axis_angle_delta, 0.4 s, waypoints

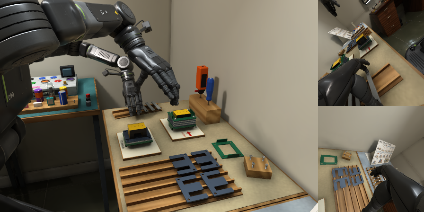R 523 -157 276, 3 -2 -100, 78 -63 4, 96, tips 15 -25 117, 21 93 126, 4 99 125, -13 117 116, -29 114 95. L 435 286 25, 3 -7 -100, -20 98 -8, 96, tips 15 21 119, 21 -113 120, 4 -86 125, -13 -114 118, -28 -111 98. Base. Camera 455 -765 529, 10 90 -42, 99 -11 0

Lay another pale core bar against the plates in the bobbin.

right position: -0.1 0.0 1.1; rotation: -0.23 0.40 0.88 0.1; thumb: 0.0 0.0 0.0; ring: 0.0 0.1 0.0; little: 0.0 0.0 0.0
left position: 1.5 -9.2 8.5; rotation: 0.01 0.01 1.00 25.6; gripper: 9.1; thumb: -0.1 -0.2 0.1; index: 0.0 0.0 0.0; middle: 0.0 0.5 -0.1; ring: 0.0 0.0 0.0; little: 0.0 -0.1 0.0
base: 0.0 0.0 0.0
